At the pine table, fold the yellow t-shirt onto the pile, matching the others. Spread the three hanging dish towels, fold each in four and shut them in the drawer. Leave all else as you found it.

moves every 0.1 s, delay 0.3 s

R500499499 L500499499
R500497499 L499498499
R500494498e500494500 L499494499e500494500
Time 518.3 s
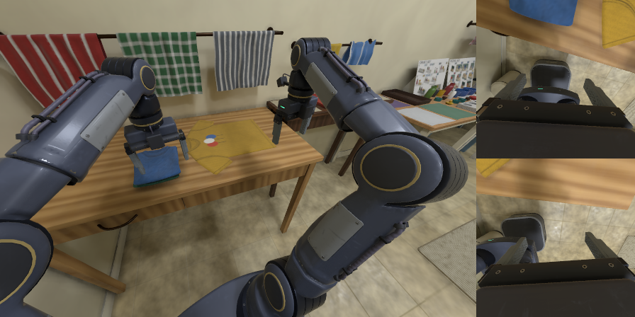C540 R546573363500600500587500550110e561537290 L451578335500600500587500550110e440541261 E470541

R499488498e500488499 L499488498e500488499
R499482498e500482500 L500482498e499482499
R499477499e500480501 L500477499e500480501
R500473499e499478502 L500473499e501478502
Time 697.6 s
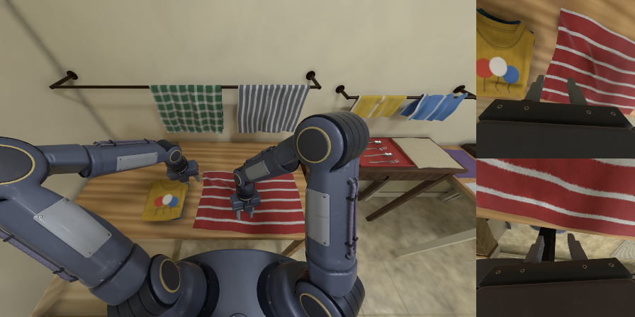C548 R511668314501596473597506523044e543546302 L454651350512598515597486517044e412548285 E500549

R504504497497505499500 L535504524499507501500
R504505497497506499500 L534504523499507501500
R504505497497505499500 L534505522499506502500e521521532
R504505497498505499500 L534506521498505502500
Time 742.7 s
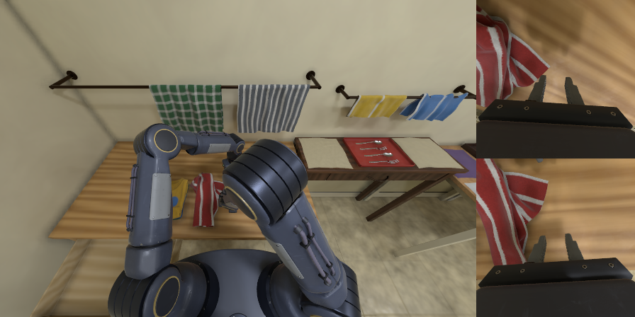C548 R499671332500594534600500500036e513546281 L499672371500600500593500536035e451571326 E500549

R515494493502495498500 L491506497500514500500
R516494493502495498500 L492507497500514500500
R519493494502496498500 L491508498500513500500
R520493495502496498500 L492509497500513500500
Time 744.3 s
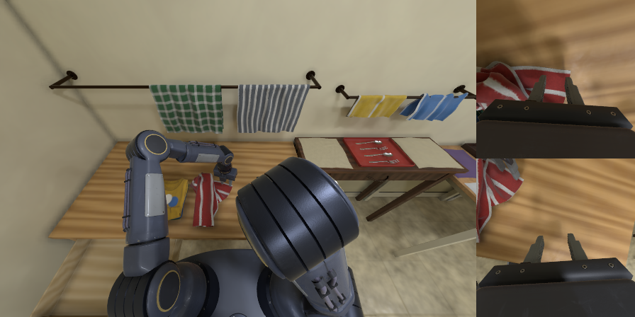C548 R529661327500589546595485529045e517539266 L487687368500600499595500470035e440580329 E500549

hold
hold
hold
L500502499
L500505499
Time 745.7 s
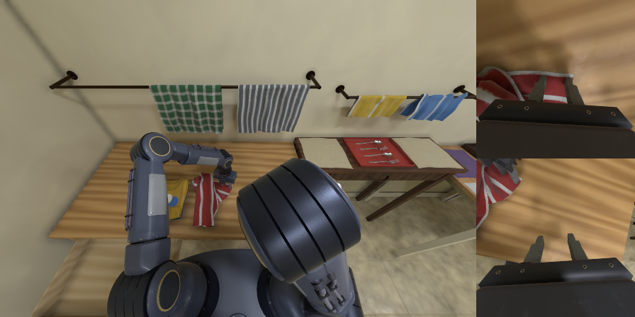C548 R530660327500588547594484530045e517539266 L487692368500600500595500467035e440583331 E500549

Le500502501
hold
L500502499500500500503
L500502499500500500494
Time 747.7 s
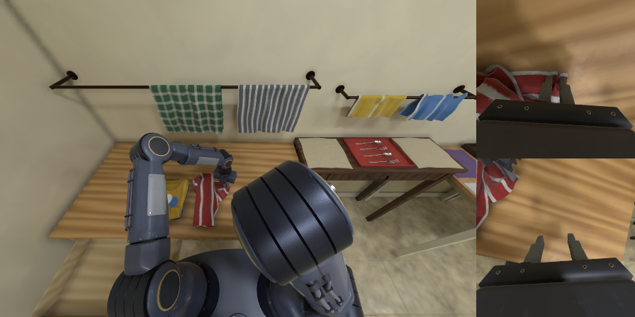C548 R530660327500588547594484530045e516539266 L487693369500600500595500468013e440584331 E500549

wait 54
L501496498
L503490499500498499500
L505481500501496497495
L506475500501495496500
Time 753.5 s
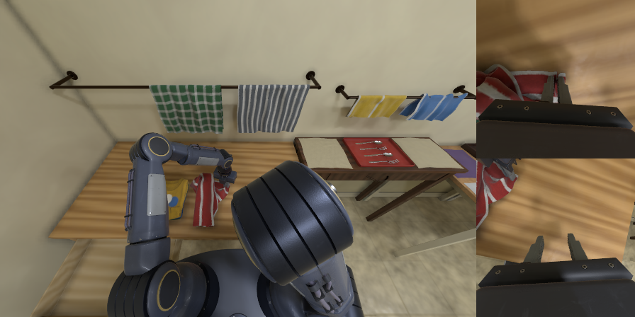C548 R530660327500588547594484530045e516539266 L487692369501600501595500468007e440584331 E500549

L507470501501495495500
L508470501501495495500
L507469501501495495500
L508468501502494495500e490487490
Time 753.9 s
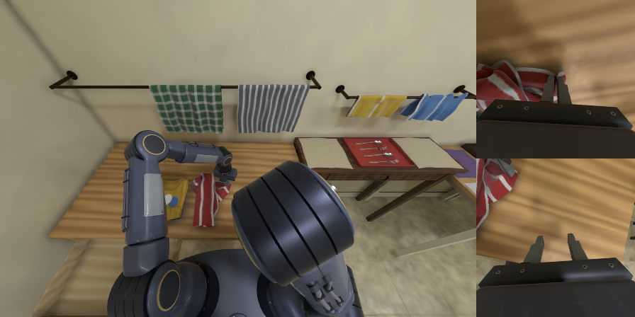C548 R530660327500588547594484530045e516539266 L488687368503600501596497471006e438579328 E500549

L507468502501494494500e489488490
L507468502501495494500e490488490
L507467503501495493500
L507469503501495493500
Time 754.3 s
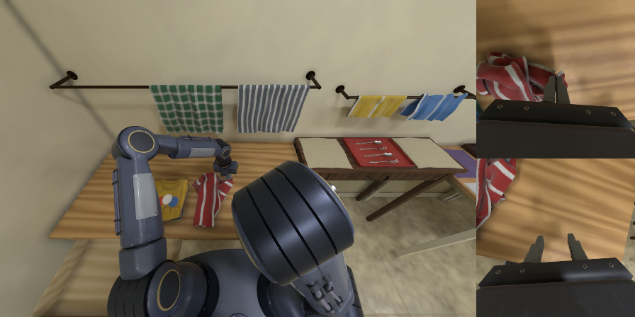C548 R530660327500588547594484530045e516539266 L491673369511599504597490480002e435573324 E500549

L507468504500494492500
L507469504500494492500
L507469504500495492500
L507469505501495492500
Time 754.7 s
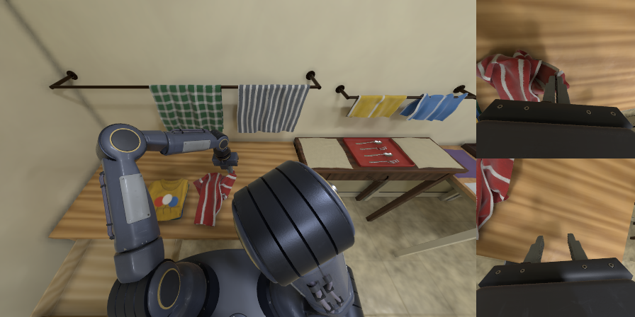C548 R530660327500588547594484530045e516539266 L494660371520598507597481486002e431567320 E500549

L506468506501495492500
L506468505501495492500
L506468505500495492500e492497494
L507468506500494492500e492497494
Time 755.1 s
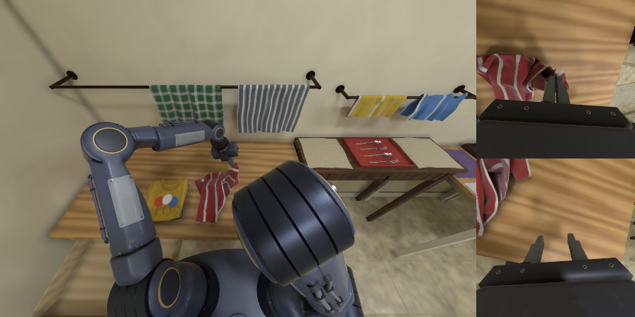C548 R530660327500588547594484530045e516539266 L497647373530595509595470494002e428564316 E500549

L507468506500494492500
L506468505501495492500
L506468505501495492500
L505469505501495492500
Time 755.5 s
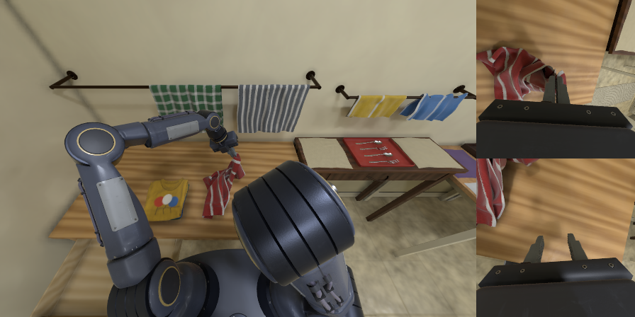C548 R530660327500588547594484530045e516539266 L499635376540591512592460501002e425562313 E500549

L505468505501495492500
L505467505501495492500
L505468504501495492500
L505468504501495492500
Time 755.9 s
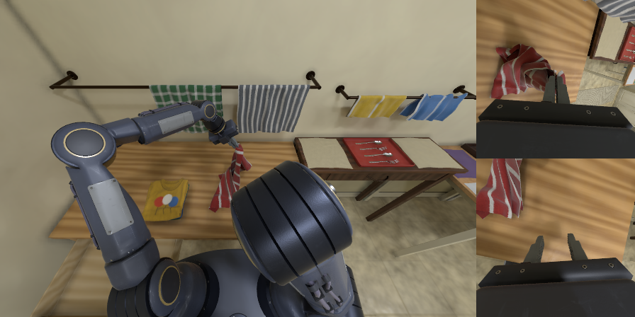C548 R530660327500588547594484530045e516540266 L501622378548586516586450507002e423559310 E500549

L504468504502496493500e496498495
L505468504502496493500
L504468504502496493500
L505467503502496492500
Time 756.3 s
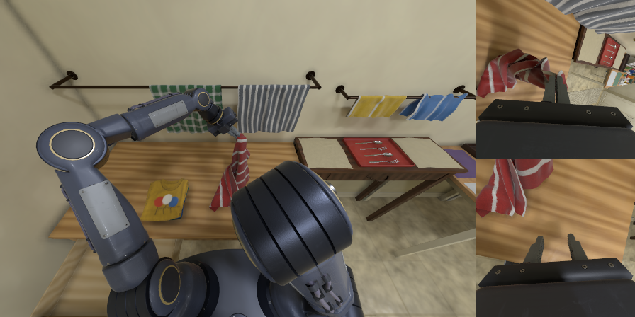C548 R530660327500588547594484530045e516540266 L503610380555581521580442512002e422557306 E500549

L504468503503496492500
L504468503503496492500
L504467503502496492500
L504467504502496492500
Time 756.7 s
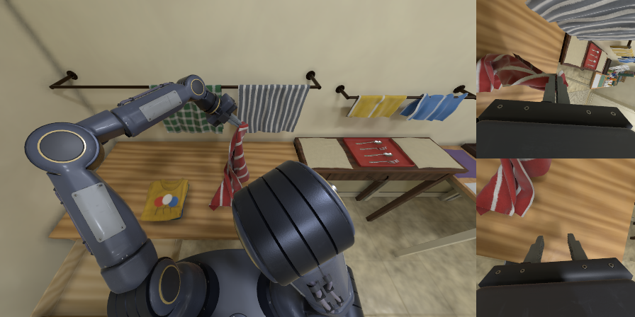C548 R530660327500588547594484530045e516539266 L505595383563573527572432515002e421555304 E500549

L504468504502496493500
L504467503503496493500
L504467502503496492500
L503467503502496492500e499499498
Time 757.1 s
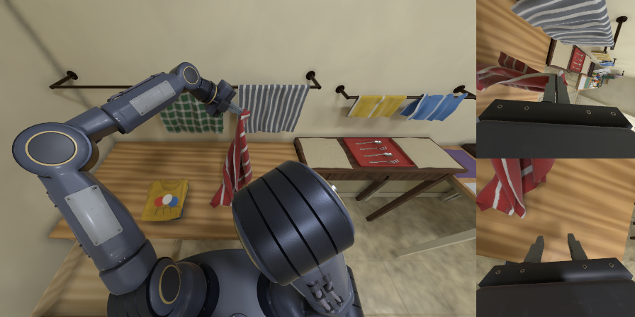C548 R530660327500588547594484530045e516539266 L506583385569565533563424516002e421553302 E500549

L502471503502496493500
L502474503502497494500
L503479501502498495500
L502486500501498497500
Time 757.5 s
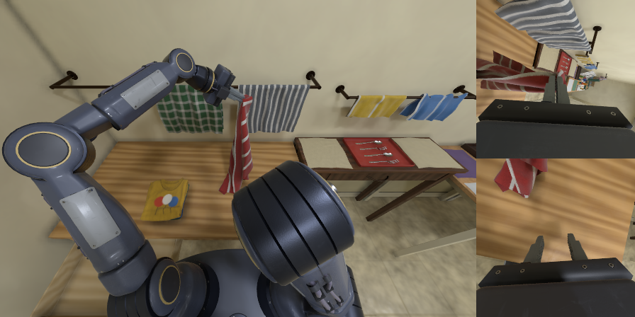C548 R530660327500588547594484530045e516539266 L507569386573556539554418517002e421551300 E500549

L501492499
hold
hold
hold
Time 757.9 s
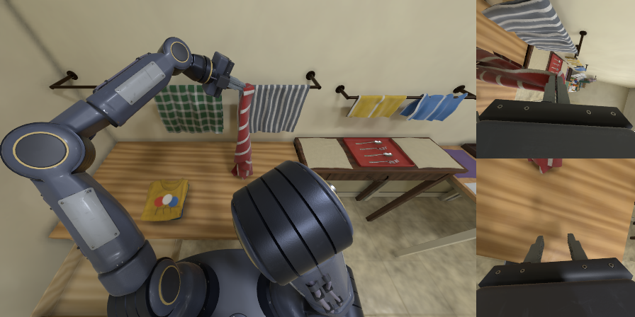C548 R530660327500588547594484530045e516539266 L508561387575550543548414517002e422551299 E500549

hold
hold
L502500499
hold
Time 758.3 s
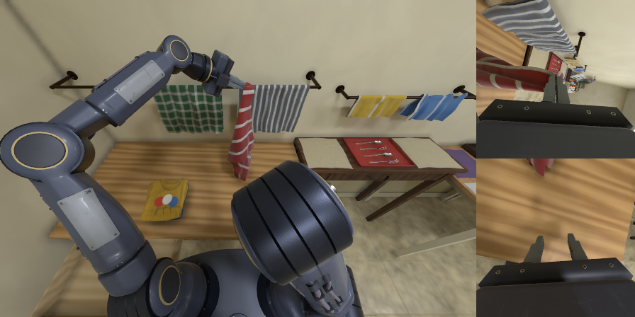C548 R530660327500588547594484530045e516539266 L508560387575550543548414517002e422550299 E500549

hold
L501499498
hold
hold
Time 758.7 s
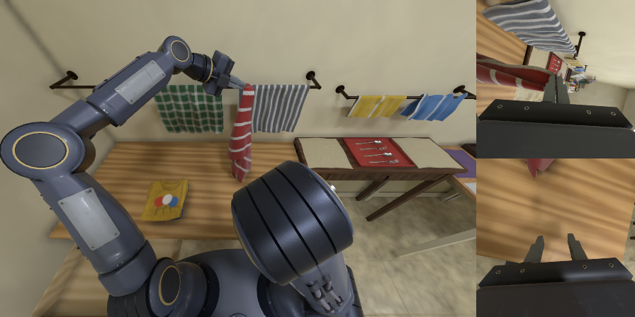C548 R530660327500588547594484530045e516539266 L508561388575550543548414517002e422550299 E500549

hold
hold
hold
hold
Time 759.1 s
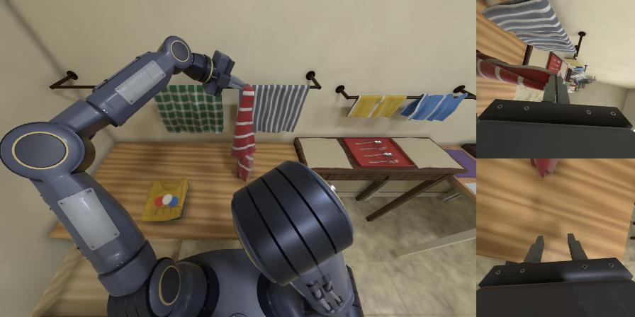C548 R530660327500588547594484530045e516539266 L508561387575550543548414517002e422550299 E500549

hold
hold
hold
hold
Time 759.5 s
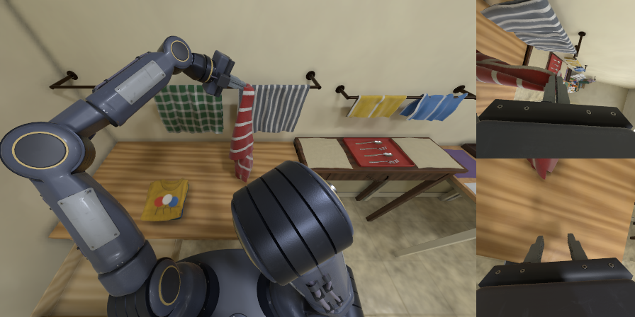C548 R530660327500588547594484530045e516539266 L508561387575550543548414517002e422550299 E500549

hold
hold
hold
hold
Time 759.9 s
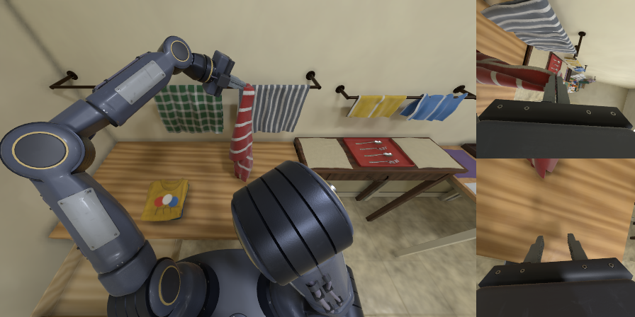C548 R530660327500588547594484530045e516539266 L508561387575550543548414517002e422550299 E500549

hold
hold
hold
hold
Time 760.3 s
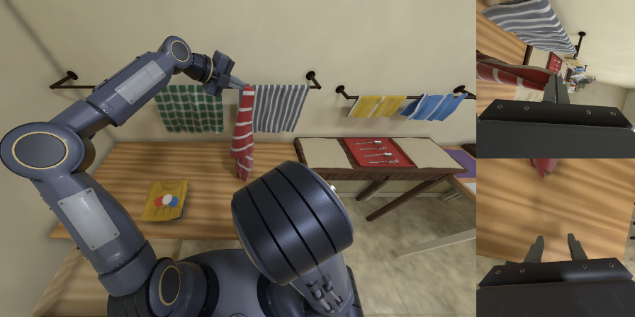C548 R530660327500588547594484530045e516539266 L508561387575550543548414517002e422550299 E500549

hold
hold
hold
hold
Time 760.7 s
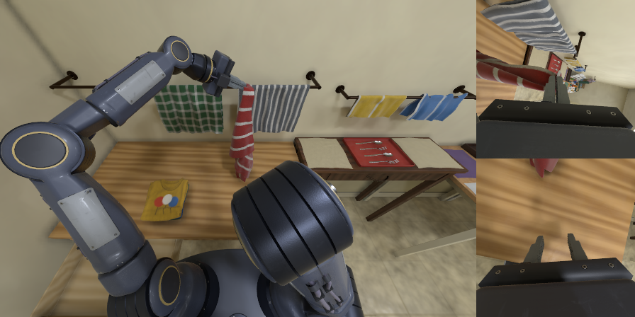C548 R530660327500588547594484530045e516539266 L508561387575550543548414517002e422550299 E500549

hold
hold
hold
hold
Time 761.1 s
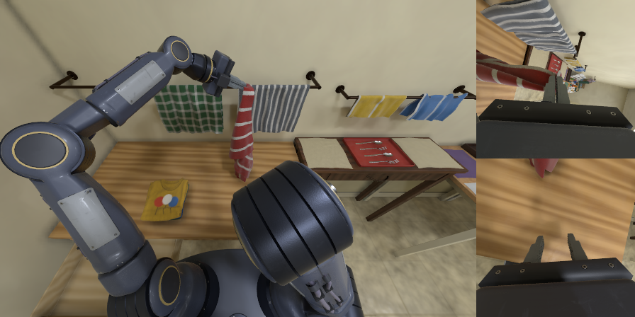C548 R530660327500588547594484530045e516539266 L508561387575550543548414517002e422550299 E500549

hold
hold
hold
hold
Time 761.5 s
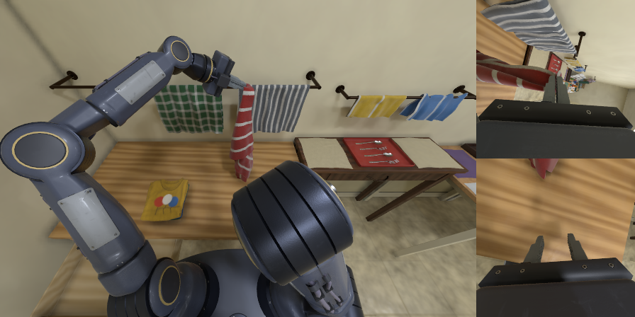C548 R530660327500588547594484530045e516539266 L508561387575550543548414517002e422550299 E500549

hold
hold
hold
hold
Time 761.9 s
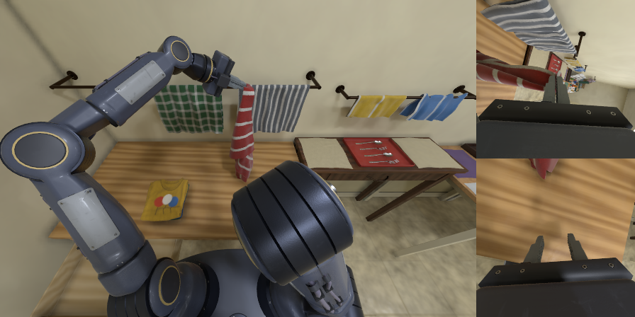C548 R530660327500588547594484530045e516539266 L508561387575550543548414517002e422550299 E500549

hold
hold
hold
hold
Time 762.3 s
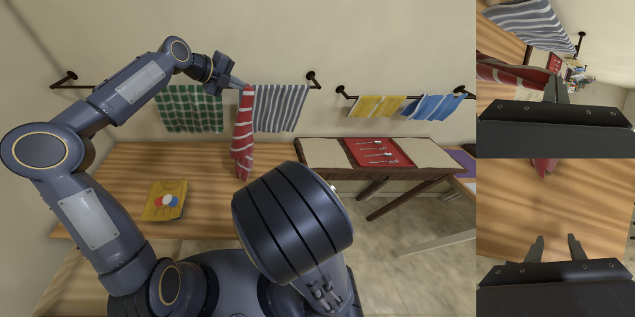C548 R530660327500588547594484530045e516539266 L508561387575550543548414517002e422550299 E500549

R503498502501498501500
R507496505503496503500
R511494509505494505500
R512492512506493506503
R513491514506491507500
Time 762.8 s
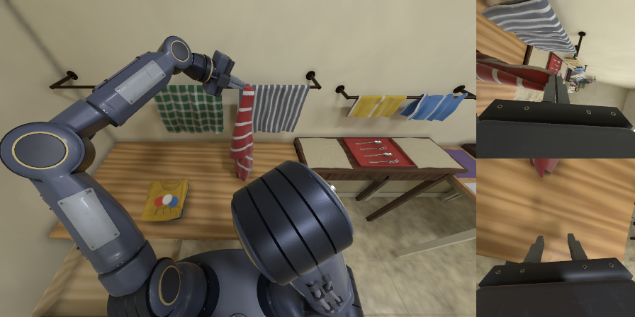C548 R531660328499588547594485531045e516539266 L508561387575550543548414517002e422550299 E500549

R514491515506490508500
R515491515507490508500
R514491516507491508500
R513491516507491508500
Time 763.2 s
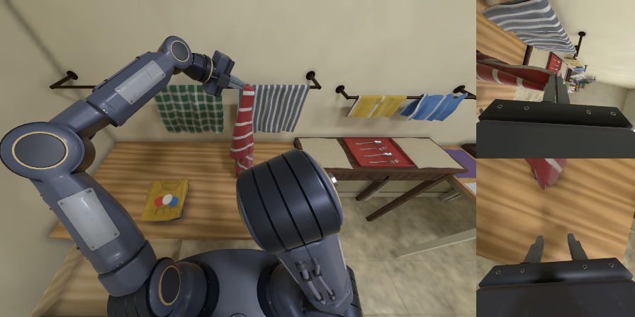C548 R535657333487584553591490540048e518540273 L508561387575550543548414517002e422550299 E500549

R512490516507490508500
R511491516507490507500
R509491517507490508503
R507491517507490508500
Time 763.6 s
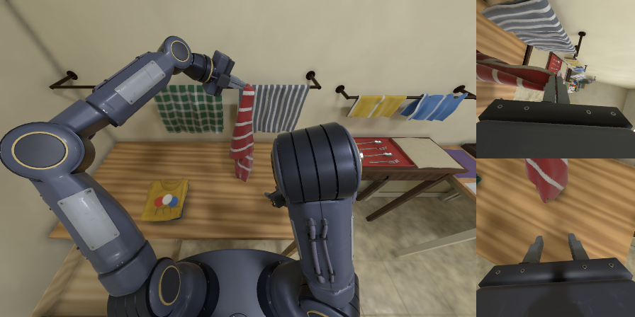C548 R540654339472577557587495550048e530539285 L508561387575550543548414517002e422550299 E500549

R506491517507490508500e520510523
R504491517507490508500e517512523
R502492517507490508500
R501491518506490508500
